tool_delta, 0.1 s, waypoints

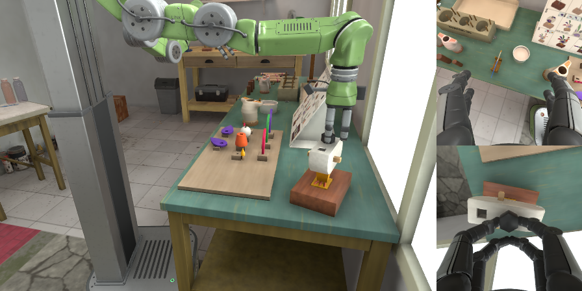R 295 307 703, 1 100 0, 38 0 92, 23, tips 18 -20 145, 18 19 145, -18 5 141, -18 -5 140. L 45 190 1553, 57 82 1, 2 0 -100, 126, tips 18 74 147, 18 -74 147, -18 -74 147, -18 74 147. Base. Camera 490, -2 41 91, 100 4 0

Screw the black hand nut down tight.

R504490500500500578485t500530485i500460477m500477485r500523485 L500500499499501499500 B500500500
